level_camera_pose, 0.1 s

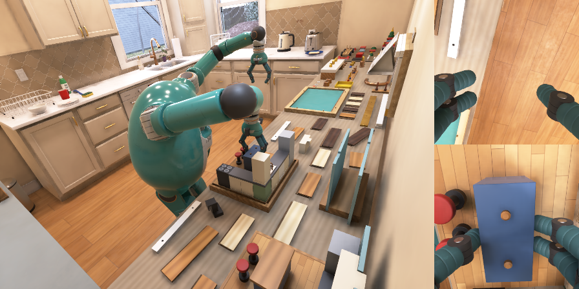R 86 542 822, 0 100 0, 82 0 -57, 43, tips 0 -30 145, 12 30 146, -12 30 146. L 190 359 1255, -1 100 0, -93 0 37, 58, tips 0 38 145, 12 -37 146, -12 -37 146. Base. Camera 639, -7 51 86, 99 13 0
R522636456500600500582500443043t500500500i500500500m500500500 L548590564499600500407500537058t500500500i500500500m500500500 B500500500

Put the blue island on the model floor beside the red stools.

R522636456500600500582500443028t500512497i500491498m500491498
